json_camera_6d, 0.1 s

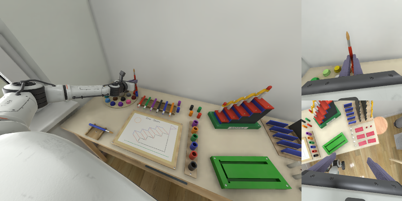R 492 163 76, 12 63 77, 72 47 -50, 128. L -121 -149 773, 30 -36 88, 95 21 -23, 11. Base. Head 29 43. Camera 1277, 0 -73 -68
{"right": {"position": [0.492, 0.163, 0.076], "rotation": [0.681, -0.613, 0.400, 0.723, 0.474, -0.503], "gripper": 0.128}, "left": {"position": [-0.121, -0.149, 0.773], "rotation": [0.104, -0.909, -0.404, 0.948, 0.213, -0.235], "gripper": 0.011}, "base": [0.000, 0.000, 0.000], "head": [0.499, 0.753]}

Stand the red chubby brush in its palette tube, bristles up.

{"right": {"position": [0.492, 0.163, 0.076], "rotation": [0.681, -0.613, 0.400, 0.723, 0.474, -0.503], "gripper": 0.128}, "left": {"position": [-0.121, -0.141, 0.780], "rotation": [0.104, -0.909, -0.404, 0.948, 0.213, -0.235], "gripper": 0.000}, "base": [0.000, 0.000, -0.001], "head": [0.497, 0.754]}
